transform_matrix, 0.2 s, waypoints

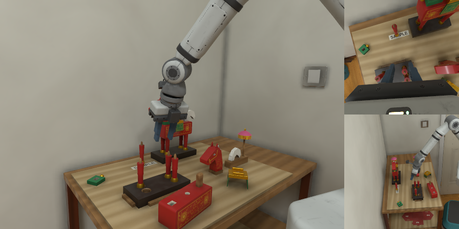R 560 276 986, 34 4 -94, 10 -99 -1, 38. Camera -80 515 1177, 91 -38 -17, -38 -92 2
matrix: 0.936 0.104 0.336 0.560 0.096 -0.995 0.040 0.276 0.338 -0.005 -0.941 0.986; gripper: 0.038

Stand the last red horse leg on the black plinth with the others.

matrix: 0.934 -0.044 0.354 0.612 -0.043 -0.999 -0.012 0.294 0.354 -0.004 -0.935 0.986
